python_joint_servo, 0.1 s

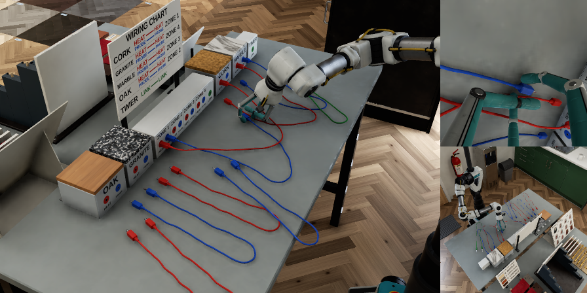R joints 65 39 -74 112 42 -100 97, 648 -195 9, 39 -24 -89, 76 -47 45, 39, tips 0 37 173, 17 10 199, -18 10 199. Torso joints 330. Base. Camera 284 1056 936, 27 -73 -62, -94 -35 0
arm.servo_j([1.137, 0.675, -1.294, 1.947, 0.734, -1.742, 1.691])
arm.gripper.move(0.039)
arm.move_thumb(0.000, 0.037, 0.173)
arm.move_index(0.017, 0.010, 0.199)
arm.move_middle(-0.018, 0.010, 0.199)
torso.move(0.330)
base.move(0.000, 0.000, 0.000)

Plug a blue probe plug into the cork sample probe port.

arm.servo_j([1.136, 0.677, -1.295, 1.949, 0.732, -1.741, 1.691])
arm.gripper.move(0.037)
arm.move_thumb(0.000, 0.037, 0.172)
arm.move_index(0.012, 0.007, 0.200)
arm.move_middle(-0.013, 0.007, 0.200)
